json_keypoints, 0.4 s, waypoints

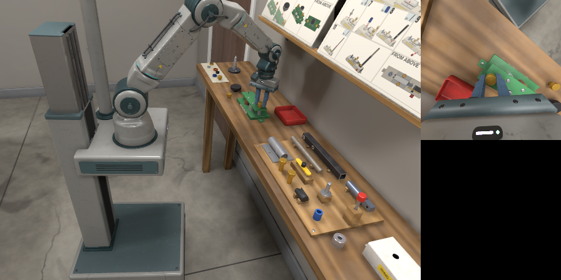R 565 177 71, 0 -1 -100, -79 61 0, 24. Base. Camera 248 -942 679, 8 81 -58, 100 -6 6
{"arm": {"points": [565.1, 177.7, 190.6, 581.9, 163.5, 70.7, 547.5, 190.2, 70.6]}, "base": [0.0, 0.0, 0.000]}

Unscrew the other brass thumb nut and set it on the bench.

{"arm": {"points": [565.9, 177.4, 189.2, 581.5, 180.3, 69.1, 549.3, 171.1, 69.3]}, "base": [0.1, 0.0, -0.001]}
